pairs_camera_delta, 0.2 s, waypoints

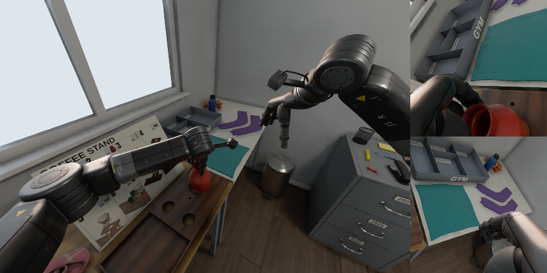R 197 -13 446, -1 83 55, -14 -55 82, 96, tips 15 -12 123, 21 106 124, 4 106 125, -13 107 122, -28 104 102. L -18 120 601, -1 83 56, 14 55 -82, 47, tips 15 -16 124, 21 -78 125, 5 -78 126, -12 -71 122, -27 -74 109. Base. Camera 1349, 1 -83 -56

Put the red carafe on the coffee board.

R: position x=+0 y=+0 z=+0 rotation rx=+0.0 ry=+0.1 rz=-0.1 | L: position x=-2 y=+4 z=+2 grip=-15 thumb thumb_x=+1 thumb_y=-22 thumb_z=-4 index index_x=-1 index_y=+13 index_z=-2 middle middle_x=+1 middle_y=+8 middle_z=-2 ring ring_x=+0 ring_y=+0 ring_z=+0 little little_x=+0 little_y=+0 little_z=+0 | base forward=+0 left=+0 turn_left=+0.0
